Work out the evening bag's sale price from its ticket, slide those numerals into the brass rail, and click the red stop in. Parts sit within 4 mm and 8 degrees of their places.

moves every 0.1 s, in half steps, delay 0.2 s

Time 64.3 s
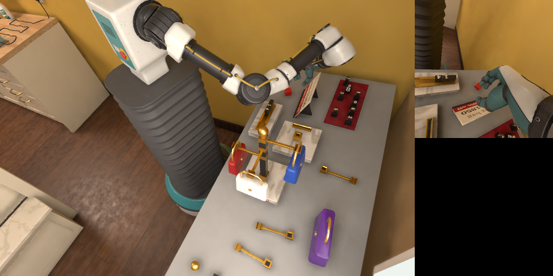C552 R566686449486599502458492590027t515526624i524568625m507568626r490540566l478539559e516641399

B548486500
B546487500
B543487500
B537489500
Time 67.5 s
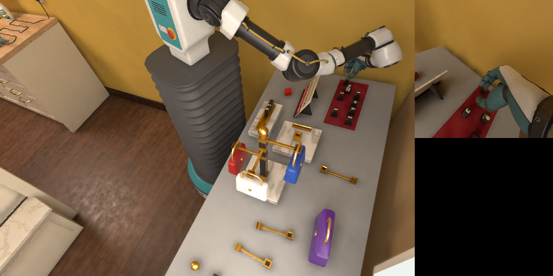C552 R617703463473596512524495597027t515526624i524568625m507568626r490540566l478539559e550644420

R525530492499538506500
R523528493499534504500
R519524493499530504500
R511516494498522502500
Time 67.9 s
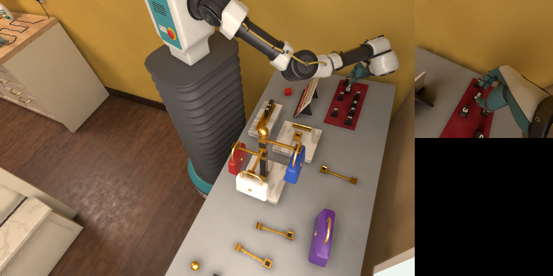C552 R624711462472594519552498586027t515526624i524568625m507568626r490540566l478539559e550646423

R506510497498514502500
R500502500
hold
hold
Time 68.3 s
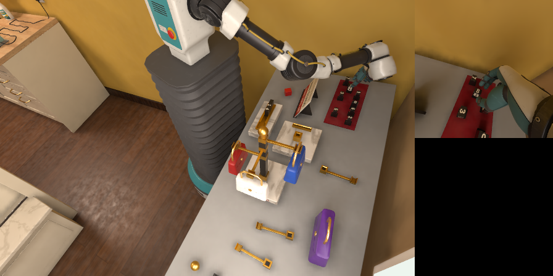C552 R626714461473594521561500579027t515526624i524568625m507568626r490540566l478539559e549647424

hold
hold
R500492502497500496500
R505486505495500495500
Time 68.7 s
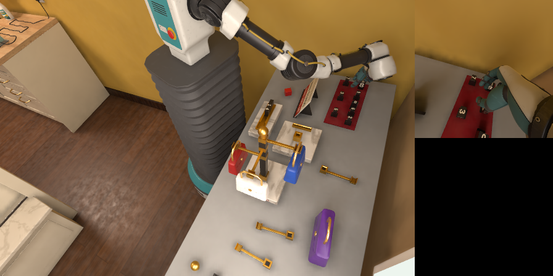C552 R626714461473594521561500579027t515526624i524568625m507568626r490540566l478539559e549647424

R512480510492498489500
R516478516490496485500
R519482519485494480500
R520488523482494474500
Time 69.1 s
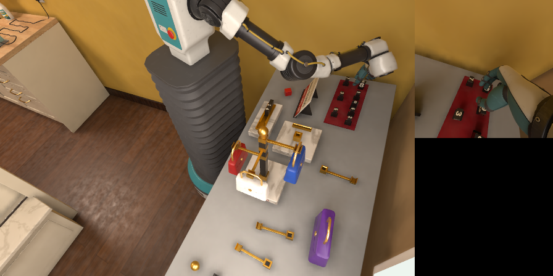C552 R629711463479596516560500580027t515526624i524568625m507568626r490540566l478539559e549647424

R517496522482496472500
R515502520482496472500
R509506517482496476500
R504510514485498480500
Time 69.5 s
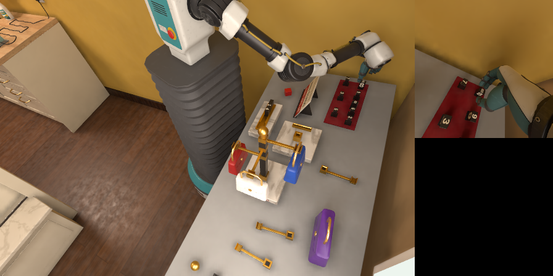C552 R634711466496600504557499582027t515526624i524568625m507568626r490540566l478539559e547651426

R499508508490498485500
R499506504495500491500
R498500502497500494500
hold
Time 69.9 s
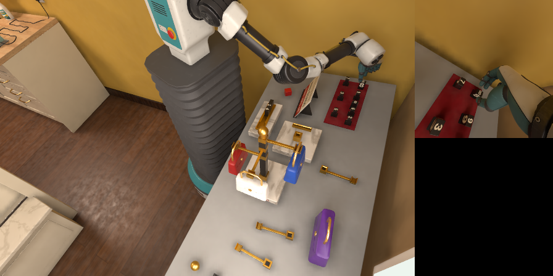C552 R635713468506600496556500583027t515526624i524568625m507568626r490540566l478539559e544654428

R498496500
hold
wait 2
R502504502
R508512501500502500500
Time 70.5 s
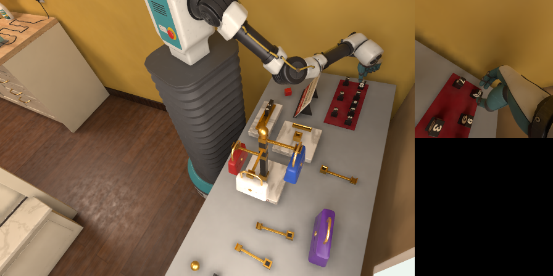C552 R635713468507600495556500583027t515526624i524568625m507568626r490540566l478539559e543655428

R512522502500504500500
R512526502
R508530501
R504530499
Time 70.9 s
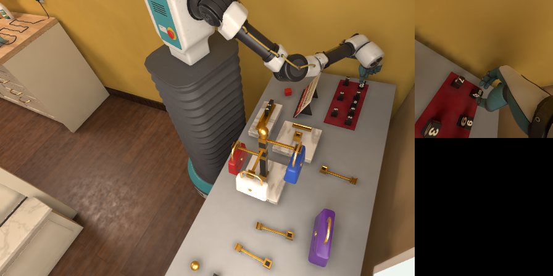C552 R638718468507600495557500582027t515526624i524568625m507568626r490540566l478539559e545654433

R500526500
R498520500
R498510500
R496502501
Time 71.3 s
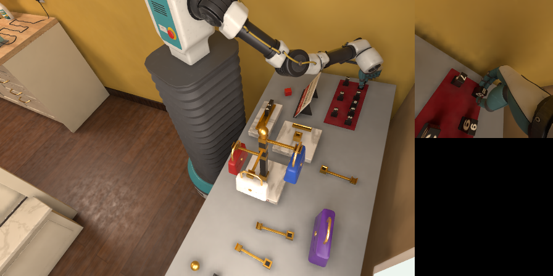C552 R639724468507600495557500582027t515526624i524568625m507568626r490540566l478539559e547653438

hold
hold
hold
hold
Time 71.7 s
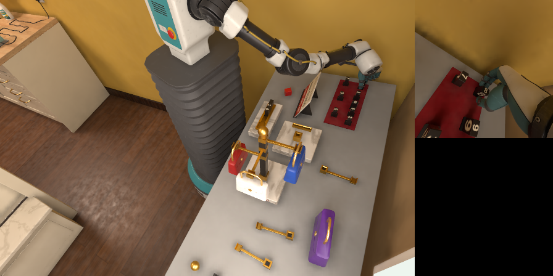C552 R639725468507600495557500582027t515526624i524568625m507568626r490540566l478539559e547653438

hold
R498494500
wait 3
Rt500505500i500495500m500494500
hold
Ri500494500m500494500
Rt500504500i500494500m500494500
Rt500504500i500494500m500494500
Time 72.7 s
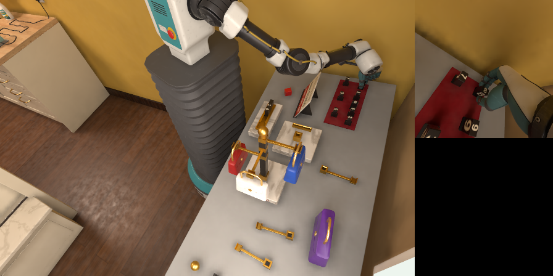C552 R639725468507600495557500582018t515530624i524564626m507563626r490540566l478539559e548653438

Rt500504500i500494500m500494500
Rt500503499i500498499m499498499
R496496499t501509497i499496498m499496497r500500498l501500499
Rt501515495i498495497m499494496r500500497l501500497
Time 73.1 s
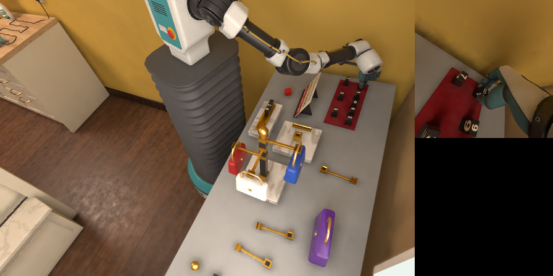C552 R639725468507600495557500582013t515531625i524559626m507558627r490540566l478539559e548653438

Ri498494498
R498492500t501515496i499493498m500493497r500500497l501500497
R498484500t501514496i499492498r500500497l501501497
R496472501
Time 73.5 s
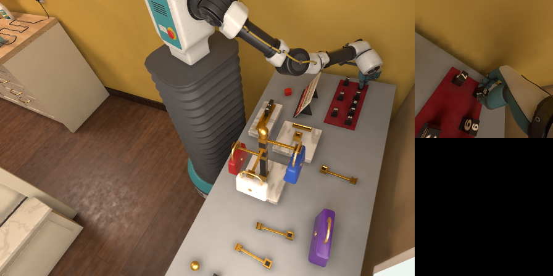C552 R639725468507600495557500582011t515532624i523559625m506558625r490540563l479539557e548653438

R496456501r500500497l500500498
R496444499r500500497l500500498
R496434499500502500500
R493430497498504500500
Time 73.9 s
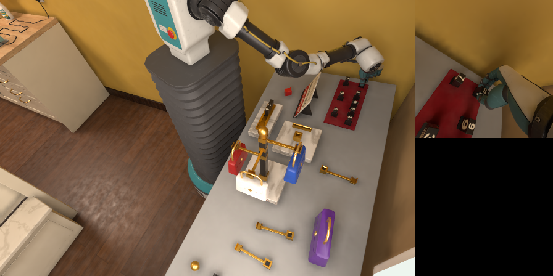C552 R639719468507600495557500582011t515532624i524559626m507558625r491540560l479540554e546654434

R486428488494514503500r499501498l500501499
R476432477490524503500
R469444468488532504500
R465456467488536502500
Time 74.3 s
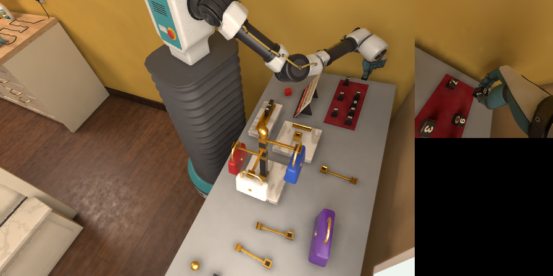C552 R638706466506600492562502578011t515532624i524559626m507558625r490540558l479540552e544653425

R465470471490534501500r500502499l500501499
R470478476492528499500
R479486483494520499500
R486492488496514499500
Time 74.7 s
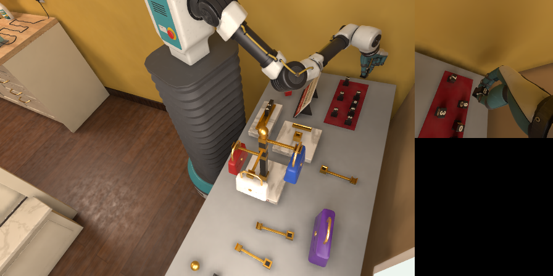C552 R631698459502599484578508562011t515532624i524559626m507558625r490541557l478541551e539653416

hold
hold
hold
hold
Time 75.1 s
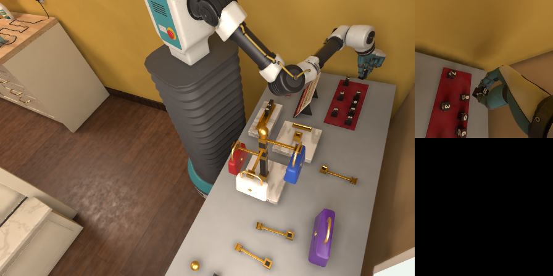C552 R629697457502598481583509555011t515532624i524559626m507558625r490542556l478542551e538653414

hold
hold
R496498503
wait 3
B499502497
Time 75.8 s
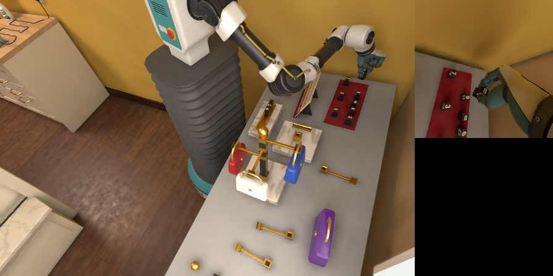C552 R629698457502598481583509555011t515532624i524559626m507558625r490542556l478542551e538653414

B497508487
B494516472
R492492503500500500500 B491524457
B489531446
B488536436
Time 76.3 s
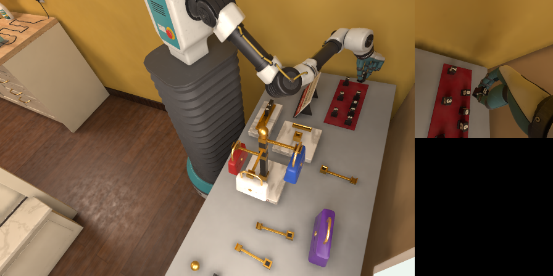C552 R624698450500598481586509550011t515532624i524559626m507558625r490542556l478542551e527653411

B487540430
B486542427
B486542426
B487539430
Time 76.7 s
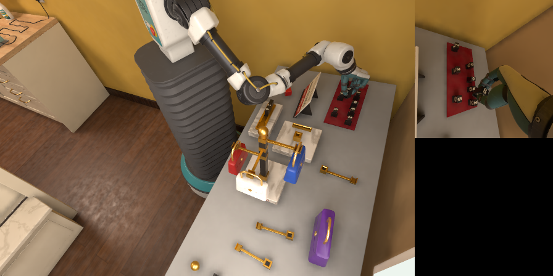C552 R599697427497598482594509533011t515532624i524559626m507558625r490542556l478542551e497653408

B489536437
B490530448
B492523459
B495514474
